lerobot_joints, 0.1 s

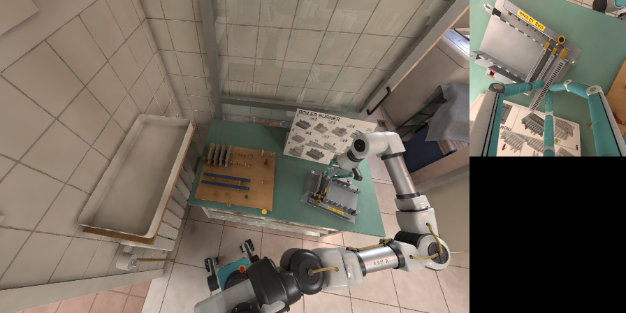R joints 103 108 -79 98 -89 106 126, 316 -606 175, 0 1 -100, 71 70 1, 6, tips 0 -12 199, 5 6 197, -6 6 197. Torso joints 245. Base. Camera 156 -37 992, 47 -18 -86, -36 -93 -1
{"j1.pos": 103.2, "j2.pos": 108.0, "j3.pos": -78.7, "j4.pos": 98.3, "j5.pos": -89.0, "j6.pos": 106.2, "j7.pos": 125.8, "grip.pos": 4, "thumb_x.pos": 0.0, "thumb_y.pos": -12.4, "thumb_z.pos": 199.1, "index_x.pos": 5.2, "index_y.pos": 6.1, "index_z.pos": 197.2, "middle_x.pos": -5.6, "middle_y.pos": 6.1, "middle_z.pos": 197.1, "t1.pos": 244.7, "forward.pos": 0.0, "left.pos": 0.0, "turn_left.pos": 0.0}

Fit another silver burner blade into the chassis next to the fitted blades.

{"j1.pos": 97.4, "j2.pos": 114.0, "j3.pos": -79.0, "j4.pos": 96.3, "j5.pos": -89.0, "j6.pos": 100.4, "j7.pos": 118.6, "grip.pos": 0, "thumb_x.pos": 0.0, "thumb_y.pos": -2.4, "thumb_z.pos": 195.1, "index_x.pos": -0.8, "index_y.pos": 0.1, "index_z.pos": 194.2, "middle_x.pos": -0.6, "middle_y.pos": 0.2, "middle_z.pos": 194.1, "t1.pos": 243.3, "forward.pos": 0.1, "left.pos": -0.2, "turn_left.pos": 0.0}
